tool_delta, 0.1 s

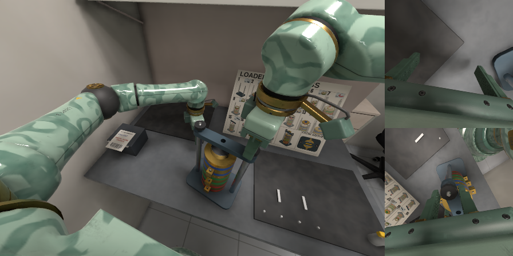R 139 265 196, 1 100 0, -65 1 -76, 37. L 10 476 440, -2 100 1, 18 1 -98, 110. Base. Camera 539, 0 72 70, 100 0 0

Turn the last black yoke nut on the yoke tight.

R500500500500500501505 L500500500 B500500500
